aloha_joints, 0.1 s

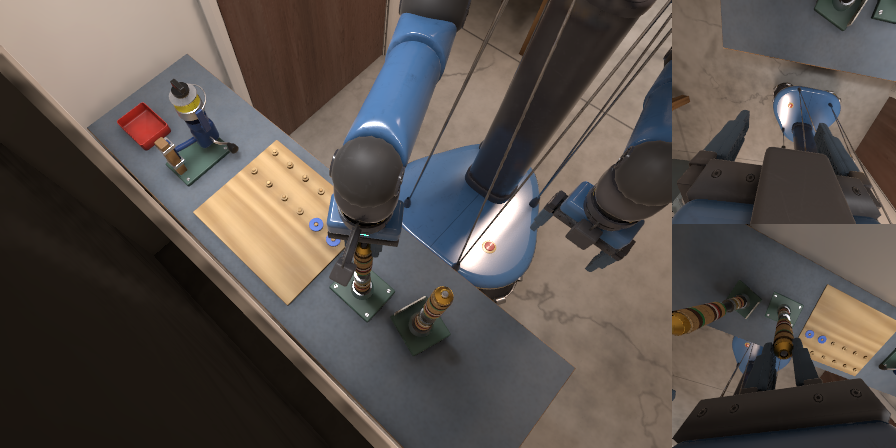R joints -25 35 70 0 -106 169, 585 14 277, 0 0 -100, 58 -82 0, 26. L joints 5 -14 125 0 -111 -5, 338 240 223, 0 0 -100, 0 -100 0, 94. Torso joints 822. Base. Camera 759 162 892, -25 -30 -92, -70 72 -5
[0.094, -0.240, 2.182, 0.000, -1.942, -0.094, 1.00, -0.428, 0.615, 1.226, 0.000, -1.844, 2.956, 0.28, 0.822, 0.000, 0.000, 0.000]

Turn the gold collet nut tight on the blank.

[0.096, -0.241, 2.183, 0.000, -1.942, -0.096, 1.00, -0.431, 0.614, 1.226, 0.000, -1.844, 2.950, 0.38, 0.822, 0.000, 0.000, 0.000]
